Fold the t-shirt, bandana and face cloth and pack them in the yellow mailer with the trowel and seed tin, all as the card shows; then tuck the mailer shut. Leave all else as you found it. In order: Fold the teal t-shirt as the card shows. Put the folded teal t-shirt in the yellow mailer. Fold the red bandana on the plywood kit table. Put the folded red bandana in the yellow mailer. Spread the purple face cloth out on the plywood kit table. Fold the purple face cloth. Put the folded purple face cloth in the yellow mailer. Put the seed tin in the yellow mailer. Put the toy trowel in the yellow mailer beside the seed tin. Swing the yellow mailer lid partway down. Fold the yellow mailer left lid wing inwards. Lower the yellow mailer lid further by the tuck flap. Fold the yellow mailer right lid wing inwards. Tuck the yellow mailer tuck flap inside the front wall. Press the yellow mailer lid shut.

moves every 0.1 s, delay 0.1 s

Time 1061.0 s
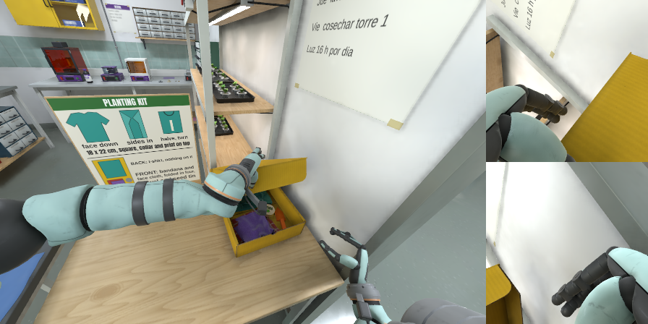C535 R567602317443495582578464552032t506503604i516549607m502545604e577601199 L513574349525577559470564429081t512509602i517411604m503411605e426549280 E473530

Lt498497501
Lt499497501
Lt497497500
Lt496496500
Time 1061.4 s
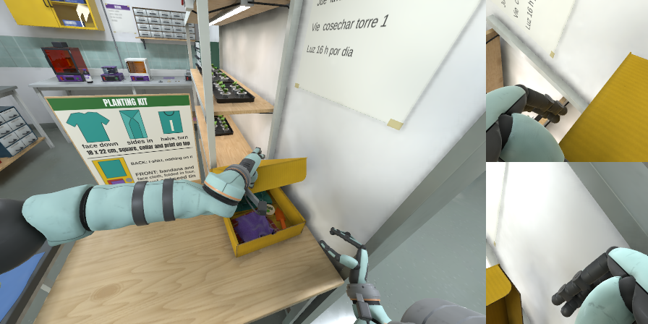C535 R567602317443495582578464552032t506503604i516549607m502545604e577601199 L513573349525577559470564429081t513508603i517411604m503411605e426549280 E473530

Lt497497500
hold
hold
hold
Lt499498500
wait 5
Lt499498500
hold
hold
Lt500499500
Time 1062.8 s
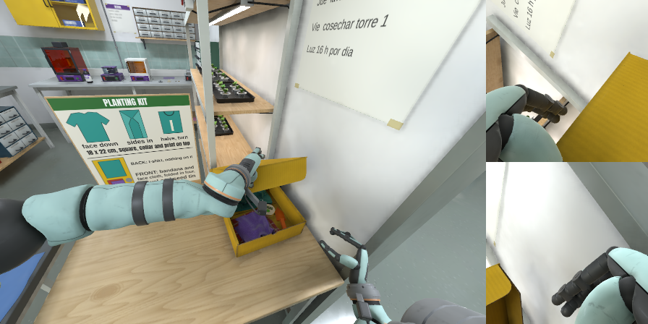C535 R567602317443495582578464552032t506503604i516549607m502545604e577601199 L513573349525577559470564429081t512506603i517411604m503411605e426548280 E473530

hold
hold
hold
L500499499
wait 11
Lt500499501
hold
hold
hold
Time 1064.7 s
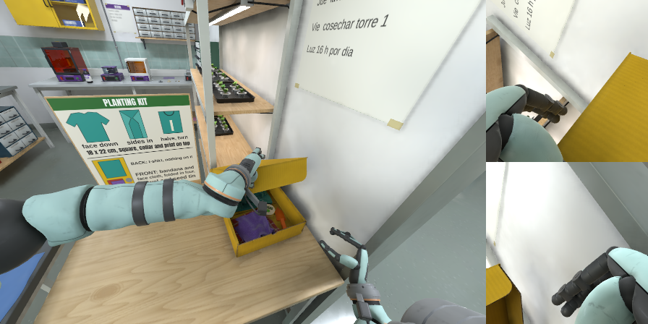C535 R567602317443495582578464552032t506503604i516549607m502545604e577601199 L513574349525577559470564429081t514508603i517411604m503411605e426549280 E473530

hold
hold
hold
Lt498497500
hold
hold
hold
hold
hold
Lt497498500
hold
hold
hold
hold
hold
hold
hold
hold
hold
hold
hold
hold
hold
hold
Lt497498500
hold
hold
hold
hold
hold
hold
hold
hold
hold
hold
hold
hold
hold
hold
hold
hold
hold
hold
hold
hold
Lt498499500
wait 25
R499500500500500497500t507503500i501500499m501503501 Lt499499500
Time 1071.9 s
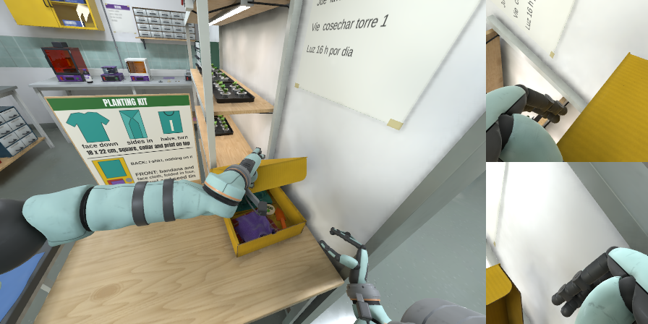C535 R567602317443495582578464552032t506503604i516549607m502545604e577601199 L513574349525577559470564429081t513506603i517411604m503411605e426549280 E473530

R498501502499499494500t507508500i502500498
R497501503499499493500t505513500
R497501503499499492500t502516500
R496501503498499491500t500516500
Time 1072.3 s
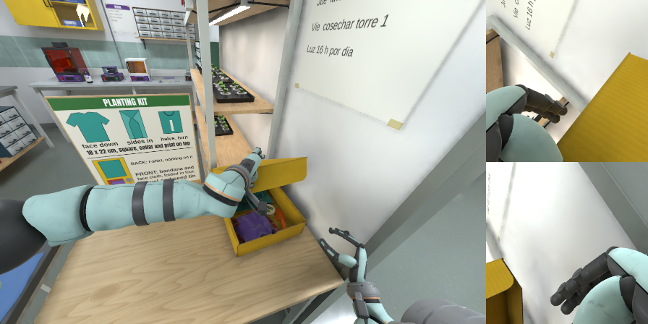C535 R567603318442499582575460552027t512508604i517547606m503548605e578602200 L513574349525577559470564429081t513506603i517411604m503411605e426549280 E473530

R496502504498499490500t500514500
R496502505498499489500t500504499i500498499m500499499
R496502505498499488500t501511496i499491497m500496498
R495503506497498487500t500504500i500500501m500501500 Lt498499500
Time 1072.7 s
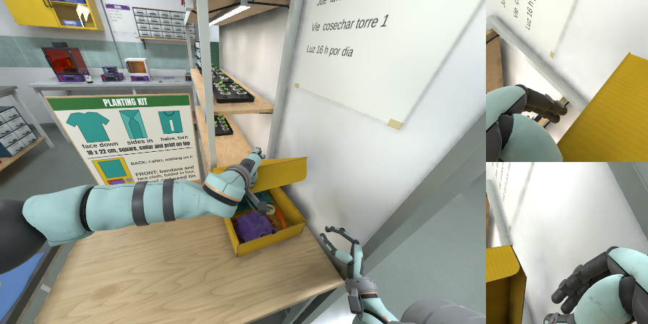C535 R565605320442509581568451555010t513526605i518548605m503548605e580602201 L513574349525577559470564429081t514506603i517411604m503411605e426549280 E473530

R495504507497498486500t501509498i500497499m500498499
R494504508497498485500t502517494i499491496m500495498
R493504508497498484500t500498501i500504501m500502501
R494504509497498484500t500496501i500503501m500502501
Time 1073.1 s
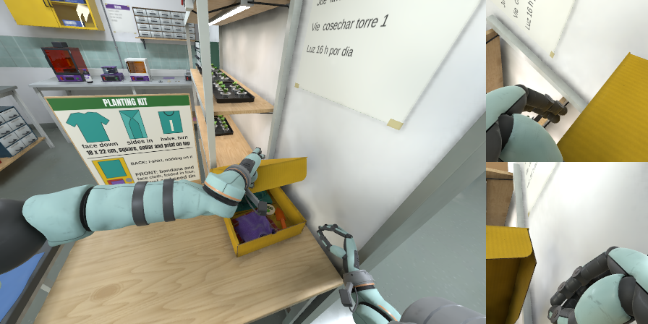C535 R563608324444527578553439559000t513535602i517543604m503545603e583604204 L513574349525577559470564429081t513506603i517411604m503411605e426549280 E473530

R494504510497498484500t500494503i501504502m500505502
R493504511497498483500i500502501m500502501
R492504511497498483500
R491504512497498484500
